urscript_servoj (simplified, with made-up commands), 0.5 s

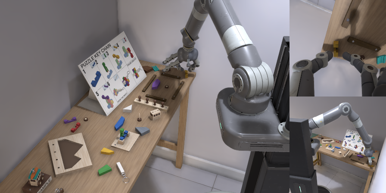R joints 69 56 -5 89 -11 21 -68, 238 -661 59, -1 -31 -95, 100 -5 0, 24, tips 0 -25 176, 30 124 157, 0 23 178, -30 125 157. Torso joints 870. Base. Camera 408 1078 1164, 3 -80 -60, -100 -4 0
servoj([1.1973, 0.9788, -0.0952, 1.5467, -0.1973, 0.3744, -1.1940])
rq_move(215)
set_thumb([0.000, -0.025, 0.176])
set_index([0.030, 0.124, 0.157])
set_middle([0.000, 0.023, 0.178])
set_ring([-0.030, 0.125, 0.157])
set_torso([0.870])
set_base([0.000, 0.000, 0.0000])

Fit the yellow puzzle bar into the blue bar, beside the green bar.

servoj([1.2091, 1.0106, -0.0865, 1.5529, -0.1961, 0.3267, -1.1954])
set_base([0.000, 0.000, -0.0006])
